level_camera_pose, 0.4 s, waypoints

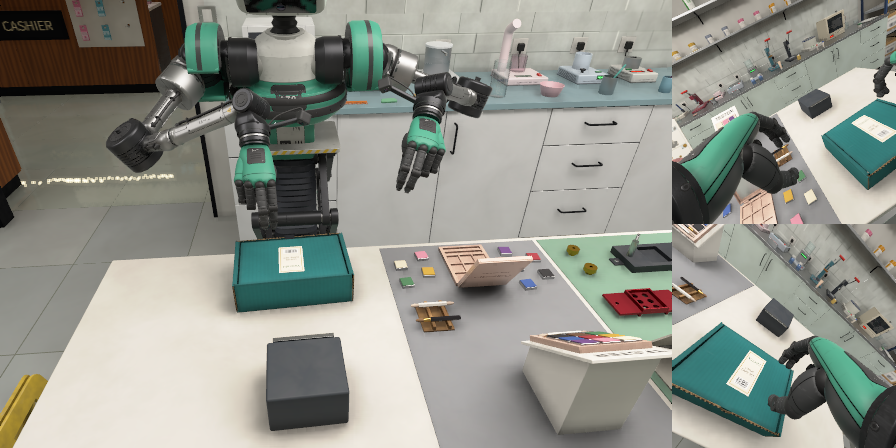R -133 465 759, 3 99 -10, 15 -11 -98, 51, tips 15 14 124, 24 80 126, 7 80 126, -9 40 65, -21 39 58. L 135 414 805, -28 93 -24, 3 26 97, 41, tips 15 -19 124, 23 -75 125, 6 -75 125, -10 -41 66, -21 -39 59. Base. Camera 1485, 0 54 84, 100 0 0
R467616440503599490515489402051t500500500i500500500m500500500r500500500l500500500 L534603451472593476503526597041t500500500i500500500m500500500r500500500l500500500 B500500500

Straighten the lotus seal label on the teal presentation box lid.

R450608457505598479522478405052i500499500m500500499l500500501 L534603451472593476502526597040t500499500m500502500l499500499
